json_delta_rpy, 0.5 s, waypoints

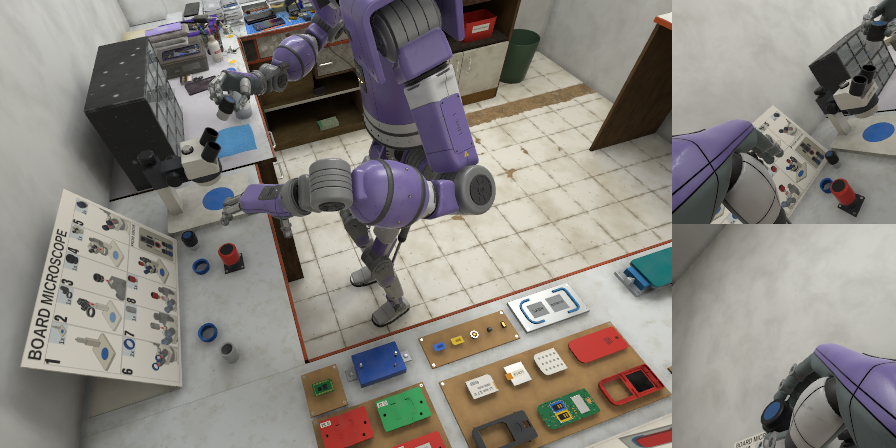R 366 -93 1068, 40 91 -13, 73 -23 65, 31, tips 16 22 124, 23 68 126, 7 67 125, -10 43 56. L 378 280 1015, 28 -20 -94, -77 54 -35, 96, tips 15 12 123, 21 -106 124, 4 -106 125, -13 -107 122. Base. Camera 358 809 1584, -16 -62 -77, -94 34 -8

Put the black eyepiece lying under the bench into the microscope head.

{"right": {"position": {"x": 0.4, "y": -0.2, "z": 0.0}, "grip": 0.17, "thumb": {"thumb_x": 1.0, "thumb_y": 23.3, "thumb_z": -6.1}, "index": {"index_x": -1.4, "index_y": -10.2, "index_z": -2.5}, "middle": {"middle_x": -0.7, "middle_y": -12.1, "middle_z": -4.6}, "ring": {"ring_x": 0.0, "ring_y": -0.2, "ring_z": 0.4}}, "left": {"position": {"x": 0.3, "y": -0.3, "z": 0.0}, "rotation": {"roll": -0.1, "pitch": -0.1, "yaw": 0.0}, "middle": {"middle_x": 0.0, "middle_y": 0.1, "middle_z": 0.0}}, "base": {"forward": 1.1, "left": -4.6, "turn_left": -2.8}}
